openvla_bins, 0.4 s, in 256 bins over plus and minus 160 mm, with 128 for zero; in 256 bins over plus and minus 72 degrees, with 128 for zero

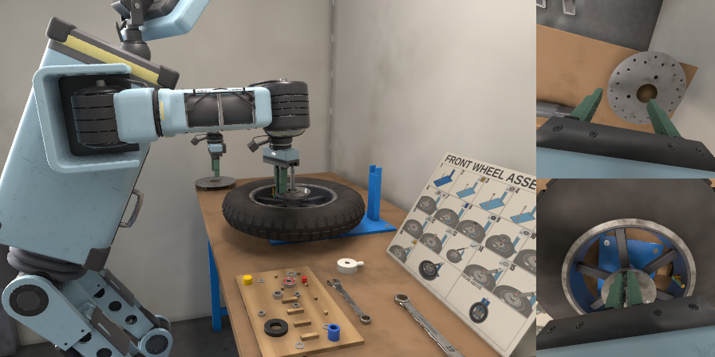R 38 29 1130, 2 97 25, -60 -19 78, 7. L -220 -33 1627, -1 96 30, -25 -29 92, 78. Base. Camera 449, -2 -97 -25

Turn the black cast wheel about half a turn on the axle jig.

138 130 119 127 87 117 0 128 128 128 128 128 128 180 128 128 128
